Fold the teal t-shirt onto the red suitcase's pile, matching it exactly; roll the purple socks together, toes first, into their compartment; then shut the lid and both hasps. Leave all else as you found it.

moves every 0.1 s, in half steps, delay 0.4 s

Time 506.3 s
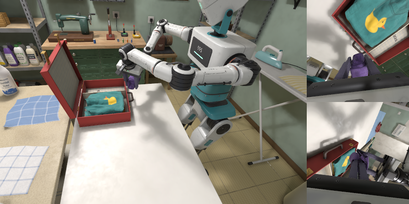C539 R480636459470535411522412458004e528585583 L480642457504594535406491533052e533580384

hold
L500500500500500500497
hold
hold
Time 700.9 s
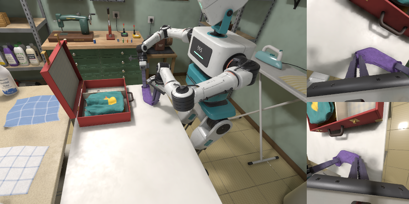C539 R499668494512585448498552585004e535596587 L516673457490599509429486570009e538600377

L498488504495500496500
L496490505496502498500
L496490505496504498500
L495490503496502498500
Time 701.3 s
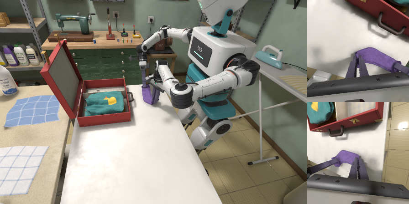C539 R499668494512585448498552585004e535596587 L516670458494600506430491570009e536598380

L494490506498502497500
L494490506498502497500
L492488507496502498500
L493488508496502498500
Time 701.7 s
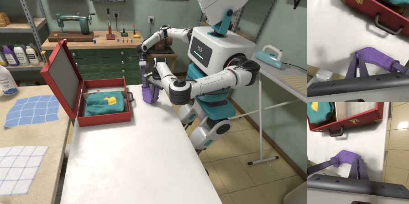C539 R499668494512585448498552585004e535596587 L515668458496600503430495572009e535597383

L493492508496502498500
L496496505
hold
hold
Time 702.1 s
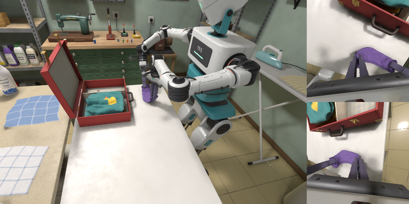C539 R499668494512585448498552585004e535596587 L514666460499600501431498573009e534595386

hold
L497500502497502495500
L494500506492504491500
L492500509491506492500
L493500508492506493500
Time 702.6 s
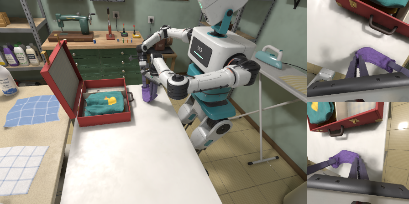C539 R499668494512585448498552585004e535596587 L513665461499600500432500573009e533594389

L492500507492504493500
L493500508491504492500
L492500509491504492500
L492500509491504492500
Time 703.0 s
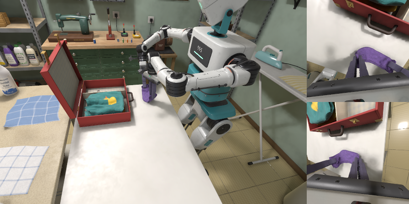C539 R499668494512585448498552585004e535596587 L512665462505600495434507575009e532594394

L492500509493506492500
L491500508493506492500
L492500507491504492500
L493500508492504493500
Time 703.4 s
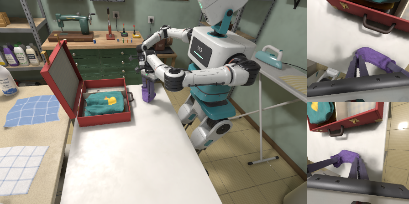C539 R499668494512585448498552585004e535596587 L510665464511599488437516576009e531593402

L496500505495504496500
hold
L500500500500500500500
hold
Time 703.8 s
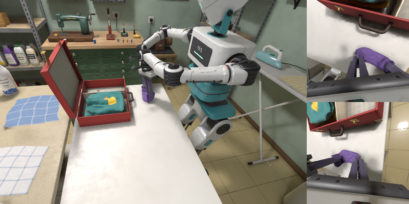C539 R499668494512585448498552585004e535596587 L508665465517597482441525577009e531593411

R501500497498500501500 L502500499
R502500487496500500500 L506500483497502499500
R505500476492500498500 L509500467496504498500
R506500471489502497500 L509500460495504496500
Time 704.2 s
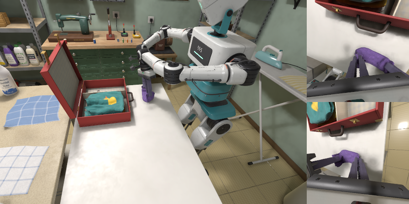C539 R499668494512585448498552585004e535596587 L508665466518596479443527577009e531593414

R505500472489502497500 L510498462493504495500
R506500474489500497500 L511498464493504495500
R504500475489500497500 L511500466494504497500
R504500475490500499500 L509500467494502497500e500486479
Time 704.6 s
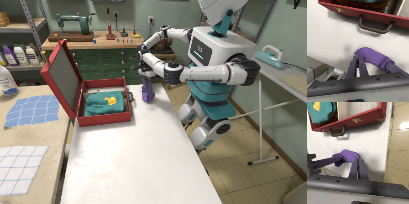C539 R500668491513583446498555584004e535597587 L509665463518596478444529578009e531593411

R502500476490500499500 L508500470494504497500e498476488
R504500479489500497500e496502498 L506498471494504497500e499482487
R502500480487500498500 L508500474495504496500e501492486
R502498480489500497500 L508500477495504496500e502492487
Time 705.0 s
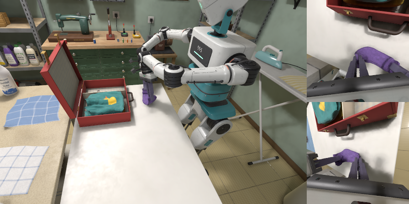C539 R501668485514578439500561579004e534599586 L511665455520594473447534578009e530592406

R504500484489500497500 L506500478494504497500e500488496
R503498485490502499500 L504500479494504497500e499484498
R503498485490502499500 L505500481494504497500e501484495
R504498486489500497500 L504498484495504499500
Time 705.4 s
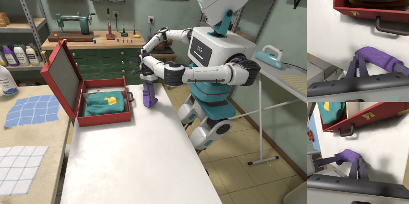C539 R501668480515573433500568574004e533600585 L513664448522592469450538578009e530589403

R503500489489500497500 L504500486496504498500
R502500492489500497500 L503502489495504496500
R500498493490500499500 L502500492494504497500
R501498495490500499500 L503500494494504497500
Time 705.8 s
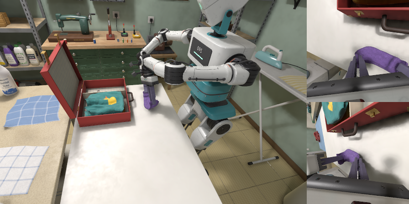C539 R502668477516567428502573569004e533602584 L514664444523591464453542577009e530586402

R500496496489500497500 L501500495494504497500
R499498498492500498500 L501504497
L500506500497502499500
L500508500497502499500
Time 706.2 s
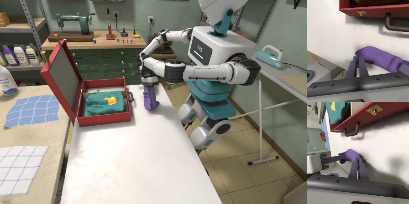C539 R503668475517561423503578563004e534603584 L515665441523589460456546577009e530586402

L498510501496502498500
L498512501496502498500
L499510503
L499504503500502500500
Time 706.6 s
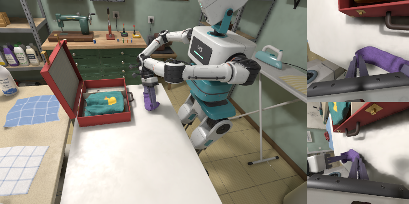C539 R503667474518557420504581558004e534605584 L515665440524587457458549576009e530586404

hold
hold
hold
L500502500
